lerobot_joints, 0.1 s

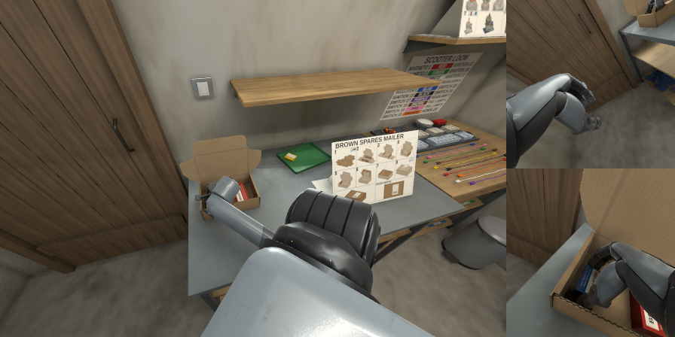R joints -14 13 0 118 -3 -68 52, 483 -358 825, 18 20 -96, 74 -67 0, 69, tips 16 4 124, 27 89 124, 6 91 125, -13 40 62. L joints -28 84 12 134 82 -35 -6, 456 292 957, 13 -11 -99, -77 62 -17, 30, tips 17 -23 124, 26 -70 124, 6 -70 125, -13 -40 66. Torso joints 671. Base. Head -59 42. Camera 94 -71 1433, 39 -63 -67, -85 -52 0
{"right_j1.pos": -14.1, "right_j2.pos": 13.3, "right_j3.pos": -0.2, "right_j4.pos": 118.4, "right_j5.pos": -3.1, "right_j6.pos": -67.9, "right_j7.pos": 51.6, "right_grip.pos": 72, "right_thumb_x.pos": 16.3, "right_thumb_y.pos": 4.2, "right_thumb_z.pos": 123.7, "right_index_x.pos": 27.5, "right_index_y.pos": 89.3, "right_index_z.pos": 124.4, "right_middle_x.pos": 5.6, "right_middle_y.pos": 90.9, "right_middle_z.pos": 124.6, "right_ring_x.pos": -13.2, "right_ring_y.pos": 40.0, "right_ring_z.pos": 62.2, "left_j1.pos": -28.0, "left_j2.pos": 84.3, "left_j3.pos": 11.7, "left_j4.pos": 134.5, "left_j5.pos": 82.0, "left_j6.pos": -35.2, "left_j7.pos": -6.1, "left_grip.pos": 31, "left_thumb_x.pos": 16.8, "left_thumb_y.pos": -23.4, "left_thumb_z.pos": 123.7, "left_index_x.pos": 25.6, "left_index_y.pos": -69.7, "left_index_z.pos": 124.3, "left_middle_x.pos": 5.6, "left_middle_y.pos": -69.8, "left_middle_z.pos": 124.6, "left_ring_x.pos": -13.1, "left_ring_y.pos": -40.1, "left_ring_z.pos": 66.4, "t1.pos": 671.2, "forward.pos": 0.0, "left.pos": 0.0, "turn_left.pos": 0.0, "pan.pos": -58.5, "tilt.pos": 42.2}

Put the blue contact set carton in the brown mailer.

{"right_j1.pos": -13.2, "right_j2.pos": 14.0, "right_j3.pos": 0.6, "right_j4.pos": 121.8, "right_j5.pos": -2.0, "right_j6.pos": -72.3, "right_j7.pos": 51.0, "right_grip.pos": 72, "right_thumb_x.pos": 16.4, "right_thumb_y.pos": 4.5, "right_thumb_z.pos": 123.7, "right_index_x.pos": 27.9, "right_index_y.pos": 89.6, "right_index_z.pos": 124.4, "right_middle_x.pos": 5.6, "right_middle_y.pos": 90.4, "right_middle_z.pos": 124.6, "right_ring_x.pos": -13.3, "right_ring_y.pos": 40.3, "right_ring_z.pos": 65.5, "left_j1.pos": -28.1, "left_j2.pos": 84.3, "left_j3.pos": 11.8, "left_j4.pos": 134.5, "left_j5.pos": 82.1, "left_j6.pos": -35.2, "left_j7.pos": -6.2, "left_grip.pos": 31, "left_thumb_x.pos": 16.6, "left_thumb_y.pos": -22.9, "left_thumb_z.pos": 124.0, "left_index_x.pos": 25.7, "left_index_y.pos": -69.0, "left_index_z.pos": 124.4, "left_middle_x.pos": 5.6, "left_middle_y.pos": -70.0, "left_middle_z.pos": 124.9, "left_ring_x.pos": -13.2, "left_ring_y.pos": -40.3, "left_ring_z.pos": 66.1, "t1.pos": 671.3, "forward.pos": 0.0, "left.pos": 0.0, "turn_left.pos": 0.0, "pan.pos": -58.5, "tilt.pos": 42.2}
